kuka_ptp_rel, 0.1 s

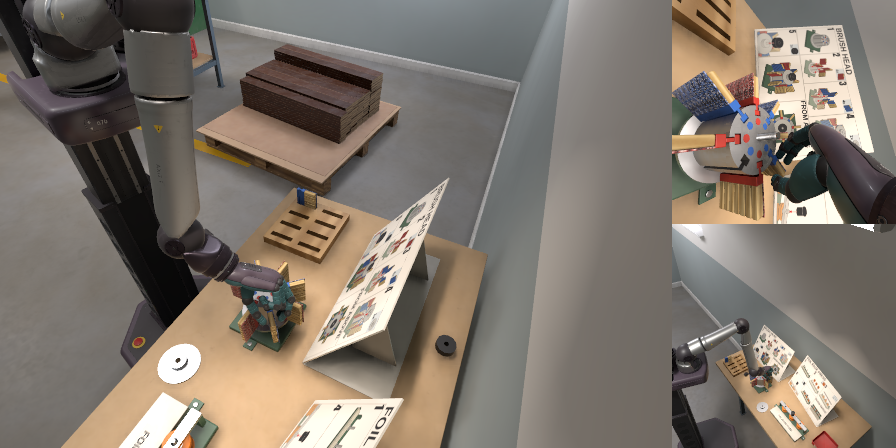R joints -4 73 -15 100 -43 -50 -21, 576 5 963, 45 -20 -87, 46 89 3, 21, tips 15 29 125, 24 65 126, 6 65 125, -10 40 66, -21 39 59. Torso joints 968. Base. Camera 925 -215 1625, -46 54 -71, 74 67 3

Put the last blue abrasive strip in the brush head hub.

PTP_REL {A1 -0.76, A2 -2.77, A3 -0.07, A4 2.61, A5 -1.12, A6 0.02, A7 -0.10}
GRIP(20.8)
